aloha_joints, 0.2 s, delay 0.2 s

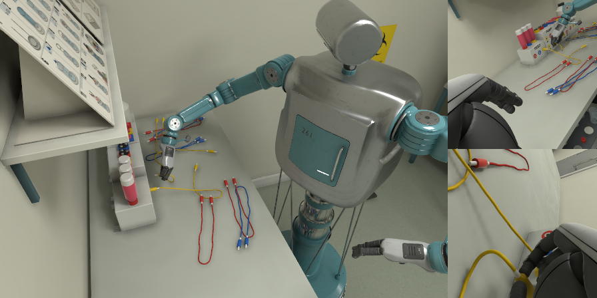R joints 3 55 -5 82 92 -44 -90, 459 -465 52, 40 -18 -90, 50 86 5, 1, tips 18 35 106, 19 57 108, 7 45 63. L joints 85 103 -95 122 133 -53 -48, 292 327 250, -18 -34 -92, -64 75 -15, 96, tips 15 12 123, 21 -106 124, 4 -106 125. Torso joints 373. Base. Camera 884 410 978, -51 -58 -64, -75 66 0
[1.489, 1.806, -1.663, 2.126, 2.326, -0.929, -0.831, 1.00, 0.015, 0.012, 0.123, 0.021, -0.106, 0.124, 0.004, -0.106, 0.125, 0.046, 0.959, -0.090, 1.434, 1.602, -0.776, -1.573, 0.01, 0.018, 0.035, 0.106, 0.019, 0.057, 0.108, 0.007, 0.045, 0.063, 0.373, 0.000, 0.000, 0.000]

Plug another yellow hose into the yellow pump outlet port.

[1.489, 1.806, -1.663, 2.126, 2.326, -0.929, -0.830, 1.00, 0.015, 0.012, 0.123, 0.021, -0.106, 0.124, 0.004, -0.106, 0.125, 0.230, 0.884, -0.146, 1.201, 1.686, -0.935, -1.846, 0.00, 0.020, 0.050, 0.098, 0.022, 0.041, 0.097, 0.007, 0.045, 0.062, 0.373, 0.000, 0.000, 0.000]
